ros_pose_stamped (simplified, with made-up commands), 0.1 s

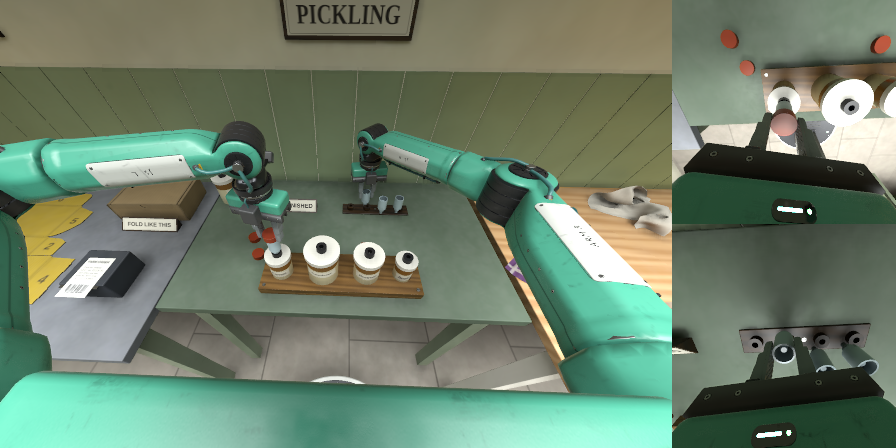R 752 -83 64, 1 -1 -100, 12 -99 1, 29. L 456 166 191, -1 0 -100, -23 -97 0, 36. Base. Camera 135 4 589, 67 2 -75, 3 -100 0
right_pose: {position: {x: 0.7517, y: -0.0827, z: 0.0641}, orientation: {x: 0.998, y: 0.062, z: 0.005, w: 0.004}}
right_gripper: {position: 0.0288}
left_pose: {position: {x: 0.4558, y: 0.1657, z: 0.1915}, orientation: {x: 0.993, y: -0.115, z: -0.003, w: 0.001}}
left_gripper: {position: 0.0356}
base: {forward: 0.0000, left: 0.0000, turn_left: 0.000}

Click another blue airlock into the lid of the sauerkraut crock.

right_pose: {position: {x: 0.7520, y: -0.0831, z: 0.0641}, orientation: {x: 0.998, y: 0.062, z: 0.005, w: 0.004}}
right_gripper: {position: 0.0218}
left_pose: {position: {x: 0.4557, y: 0.1653, z: 0.1864}, orientation: {x: 0.993, y: -0.115, z: -0.002, w: 0.001}}
left_gripper: {position: 0.0296}
